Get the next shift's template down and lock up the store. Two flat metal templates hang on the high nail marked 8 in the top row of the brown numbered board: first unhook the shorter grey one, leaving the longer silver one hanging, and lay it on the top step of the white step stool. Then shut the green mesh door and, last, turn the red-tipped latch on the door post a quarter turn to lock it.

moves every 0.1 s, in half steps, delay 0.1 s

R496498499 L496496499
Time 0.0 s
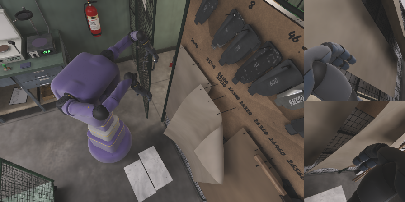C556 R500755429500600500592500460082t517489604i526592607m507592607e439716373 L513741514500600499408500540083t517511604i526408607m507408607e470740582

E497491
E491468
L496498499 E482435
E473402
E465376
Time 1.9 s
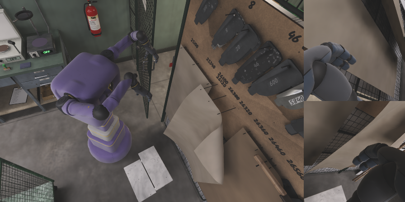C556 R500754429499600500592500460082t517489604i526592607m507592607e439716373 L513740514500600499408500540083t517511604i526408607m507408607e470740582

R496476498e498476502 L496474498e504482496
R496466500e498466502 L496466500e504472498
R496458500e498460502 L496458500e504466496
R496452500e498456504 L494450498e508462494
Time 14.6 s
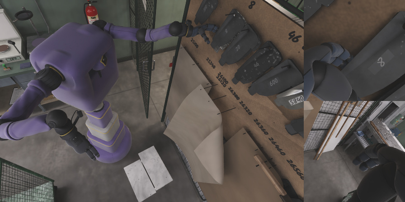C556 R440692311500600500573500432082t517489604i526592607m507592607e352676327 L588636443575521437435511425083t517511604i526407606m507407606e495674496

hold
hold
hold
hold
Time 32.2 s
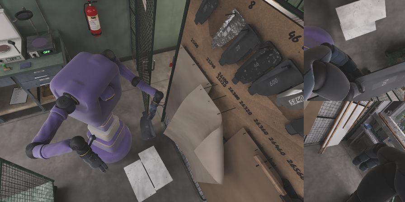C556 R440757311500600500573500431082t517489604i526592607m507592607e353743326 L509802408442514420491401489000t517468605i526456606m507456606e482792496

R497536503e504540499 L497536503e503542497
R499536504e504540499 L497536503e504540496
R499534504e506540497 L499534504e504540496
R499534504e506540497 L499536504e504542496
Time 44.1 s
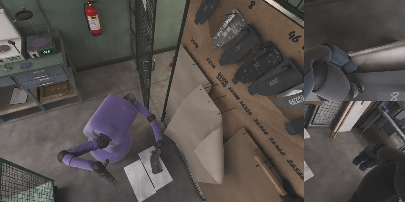C556 R440876312500600500573500431082t517489604i526592607m507592607e349841346 L535954379457563436465423447000t517468604i526452607m507452607e522903467

L499490499506500497500t500511500i500489499m500488499e501482487
L499490499506500497500t500526500i500477498m500475498e500482486
L500490500506500497500t500532501i500474500m500468498e500482486
L503490500504500496500t500523501i500477500m500471497e499482487
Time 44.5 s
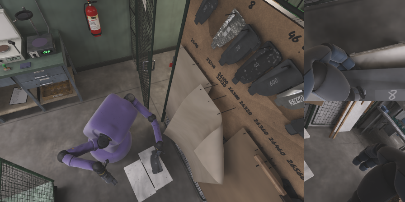C556 R440876312500600500573500431082t517489604i526592607m507592607e349841346 L535952378459567438463426444040t516489605i526434606m507434606e523899465

L506498503506498497500t500511500i500480500m500472496e499486487
L508502506506498497500i500483499m500474495e500486489
L508504506506500497500i500484499m500476495e500488489
L510506507506500497500i500485499m500477495e497488489
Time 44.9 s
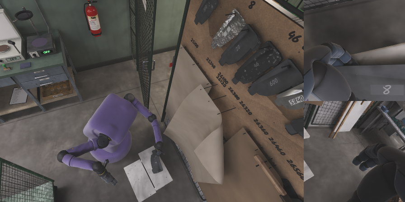C556 R440876312500600500573500431082t517489604i526592607m507592607e349841346 L536950377460569440462428442063t516500606i526422605m507422605e523895463

L510506507i500488500e497492492
L511506509i500489501m500481496e500494494
L508506509m500483497e501494496
L510506507e500494497
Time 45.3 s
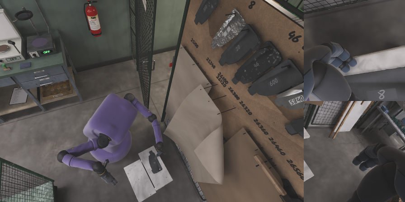C556 R440876312500600500573500431082t517489604i526592607m507592607e350841346 L537949377461571441461429441068t516500605i526416605m507416605e524892461

L511504509i500493501m500485497
L510504507i500495502m500487498
L510504507i500497502m500489498
L508502506i500499502m500490498
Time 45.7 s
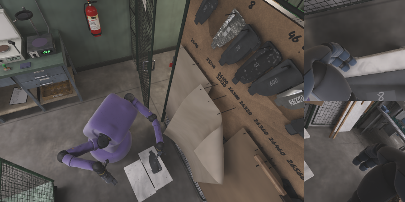C556 R440876312500600500573500432082t517489604i526592607m507592607e350841346 L539948377461571441461430440072t516500605i526413606m507413606e524891461

L510502504i500500502m500492498
L510500504i500502502m500493498
L508498506i500503502m500494498
L507496504i500505501m500496498
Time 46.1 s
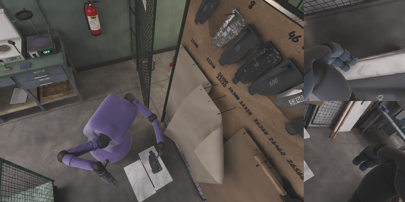C556 R440876312500600500573500431082t517489604i526592607m507592607e349841346 L541948377461571442461430440072t516500605i526413607m507413607e524891461

Li500506500m500497498
Lm500500499
Li500506500m500504500
Lm500504500
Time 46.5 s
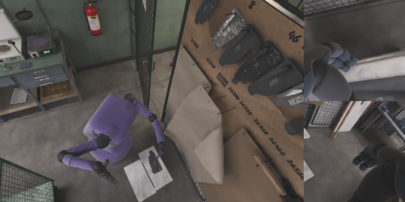C556 R440876312500600500573500431082t517489604i526592607m507592607e349841346 L541948377461571441461430440068t516500605i526416606m507416606e524890461

L499494501t500493500i500507500m500506500
L497484503499504499500t500487500i500513500m500513500
L494472506497508494500i500513500m500513500
L491462511494512491500t500496500i500503500m500502500
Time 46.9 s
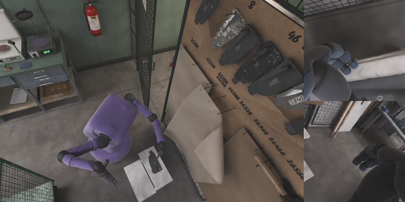C556 R440876312500600500573500431082t517489604i526592607m507592607e349841346 L541945377461571442459430442047t516490606i526427606m507427606e525889462

L486460517492518491500t501487499i500509499m500505500
L477460525490522490500t500497500i500503500m500502500
L469460534489526486500t501487498i500512498m500507499
L463462539489528486500t500504500i500501500m500501500e529490561
